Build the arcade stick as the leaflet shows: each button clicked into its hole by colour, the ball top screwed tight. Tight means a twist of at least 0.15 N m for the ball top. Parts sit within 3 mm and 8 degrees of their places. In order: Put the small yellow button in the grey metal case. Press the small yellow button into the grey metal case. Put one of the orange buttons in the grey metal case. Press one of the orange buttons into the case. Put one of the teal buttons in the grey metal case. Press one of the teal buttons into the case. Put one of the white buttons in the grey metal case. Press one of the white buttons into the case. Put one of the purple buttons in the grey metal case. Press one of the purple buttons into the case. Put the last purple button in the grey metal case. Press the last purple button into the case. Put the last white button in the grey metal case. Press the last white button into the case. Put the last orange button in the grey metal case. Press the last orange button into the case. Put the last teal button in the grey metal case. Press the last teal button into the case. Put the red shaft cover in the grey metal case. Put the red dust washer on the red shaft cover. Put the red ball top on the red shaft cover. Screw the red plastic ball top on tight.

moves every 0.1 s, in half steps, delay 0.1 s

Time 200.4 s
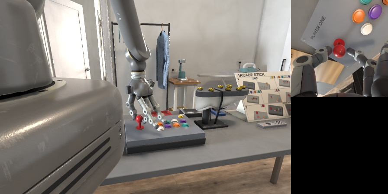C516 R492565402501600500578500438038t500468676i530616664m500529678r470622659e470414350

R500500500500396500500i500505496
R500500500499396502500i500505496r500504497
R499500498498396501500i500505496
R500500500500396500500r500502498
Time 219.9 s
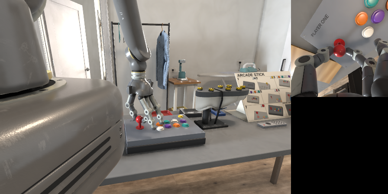C516 R492565402499600500571501430029t500473676i530595676m500525678r470595676e473414350

R500498500499608498500
R500498500500608500500e458508507
R500498500500606500500
R500498500500570500500
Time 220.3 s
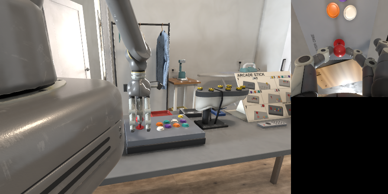C516 R492565402500600500496500400029t500473676i530595676m500525678r470595676e462416352

R494498500500526500500
hold
R496498501500500500500
hold
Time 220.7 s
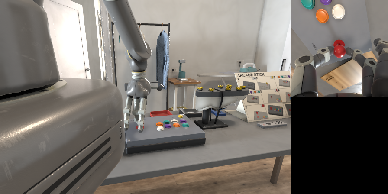C516 R492565402500600500474500403028t500473676i530595676m500525678r470595676e458417353

R496498501500500500500t500515495m500476491
R496498501500512500500t500519493m500470487
R496498501500526500500t500520493m500469487
R496498501500522500500
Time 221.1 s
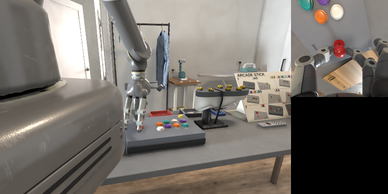C516 R492565402500600500468500405028t500474676i530595676m500524678r470595676e457417353

R498498501
hold
hold
hold
